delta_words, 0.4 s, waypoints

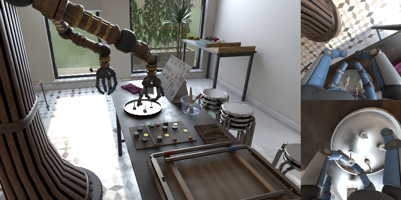R 11 621 1415, -1 100 0, -71 -1 70, 20, tips 0 -20 162, 121 0 174, 0 20 162, -121 0 174. L -297 576 1455, 0 100 0, -50 0 87, 40, tips 0 30 179, 30 0 179, 0 -30 179, -30 0 179. Base. Camera 685, 0 40 92, 100 -1 0

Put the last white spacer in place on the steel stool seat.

R down 6 tipaway 0 close 15t500502498i500500500m500496498r500500500 L right 0t500500500i500500500m500500500r500500500 B500500500
